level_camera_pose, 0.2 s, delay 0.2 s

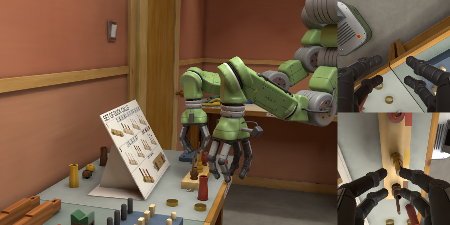R 106 367 1494, 7 99 -9, 96 -9 -26, 18, tips 19 -17 147, 18 16 146, -18 17 146, -18 -17 146. L 165 318 1043, 0 100 0, -77 0 -64, 36, tips 18 26 146, 18 -26 147, -18 -26 147, -18 26 147. Base. Camera 1301, 0 15 99, 100 -3 0
R527592623507599491596491474018t500500500i500500500m500500500r500500500 L541580511500600500423500436036t500500500i500500500m500500500r500500500 B500500500

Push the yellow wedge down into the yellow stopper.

R527594624507599491596491474020i500502502r500501500
